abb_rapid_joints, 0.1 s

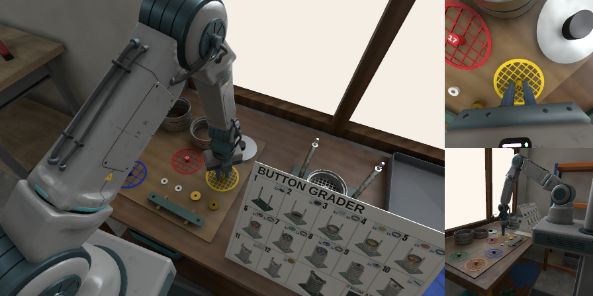R joints 17 53 4 111 -12 16 -41, 504 -111 25, 0 0 -100, 61 -80 0, 17. Torso joints 588. Base. Camera 59 -264 753, 59 21 -78, 35 -94 2
MoveAbsJ [17.3,53.4,4.0,111.1,-12.0,15.8,-40.6], vmax, fine, tool0;
g_MoveTo 16.7;
Set_torso [587.9];
Set_base [0.0,0.0,0.0];

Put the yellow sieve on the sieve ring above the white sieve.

MoveAbsJ [17.5,52.0,4.3,111.7,-11.9,16.6,-40.7], vmax, fine, tool0;
g_MoveTo 1.1;
Set_base [0.2,0.0,0.0];
